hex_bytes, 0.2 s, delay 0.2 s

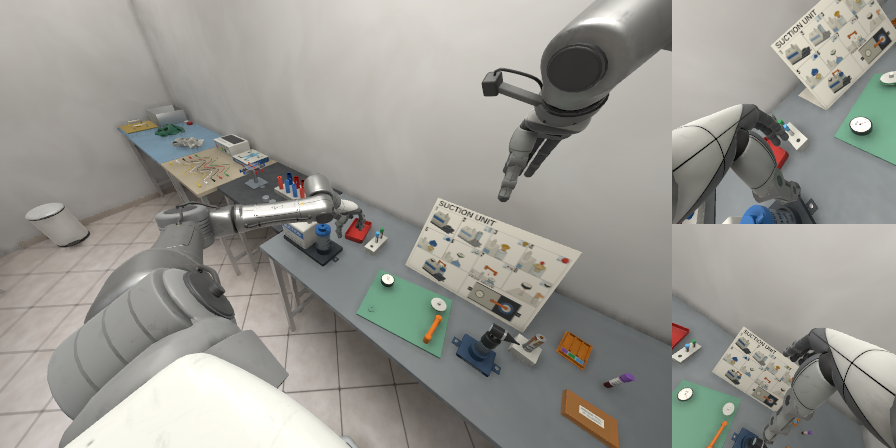R 325 213 377, 0 100 0, 65 0 76, 104, tips 9 -10 133, 25 112 135, 7 113 135, -11 113 131. L 50 552 606, 2 100 -1, -82 1 -57, 66, tips 12 -9 133, 26 -92 135, 7 -92 135, -11 -43 71. Base. Camera 742, 0 65 76, 100 0 0

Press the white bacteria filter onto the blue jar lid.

8037FC7FE800800800000800800800800800800800800800800800800A0F6E98878007E58F95CA800800800800800800800800800800800800800800800
